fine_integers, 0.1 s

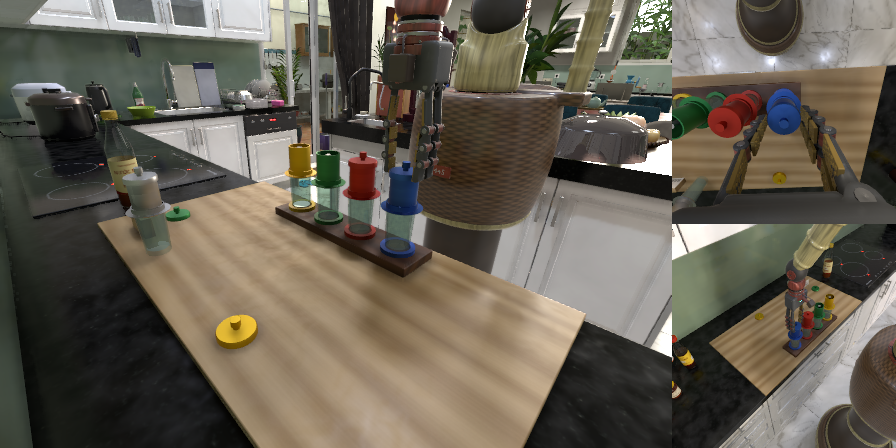R 502 106 198, 0 0 -100, -3 100 0, 54. Camera 952 423 341, -61 -66 -43, -74 67 1
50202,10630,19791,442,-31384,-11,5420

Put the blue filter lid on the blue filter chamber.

50160,10595,19726,444,-31390,-49,6384
